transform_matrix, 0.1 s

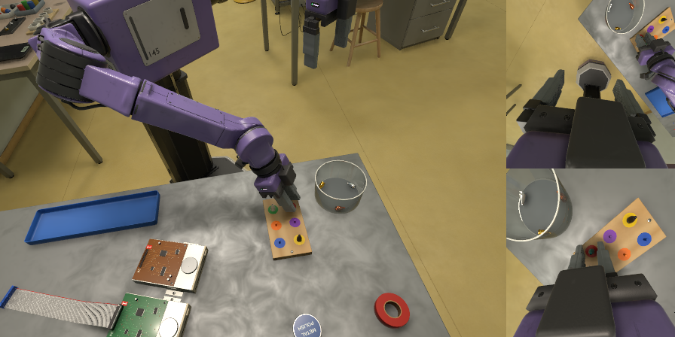R 641 -66 39, 39 17 -91, 39 -92 0, 26. L 562 137 317, 0 0 -100, 0 -100 0, 94. Camera 899 -361 643, -51 39 -76, 69 72 -10
right matrix: 0.835 0.390 0.389 0.641 0.352 -0.921 0.167 -0.066 0.423 -0.002 -0.906 0.039; gripper: 0.026
left matrix: 1.000 0.000 0.001 0.562 0.000 -1.000 0.000 0.137 0.001 0.000 -1.000 0.317; gripper: 0.094

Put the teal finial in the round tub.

right matrix: 0.834 0.390 0.390 0.641 0.353 -0.921 0.167 -0.066 0.424 -0.001 -0.906 0.033
left matrix: 1.000 0.000 0.002 0.562 0.000 -1.000 0.000 0.137 0.002 0.000 -1.000 0.317
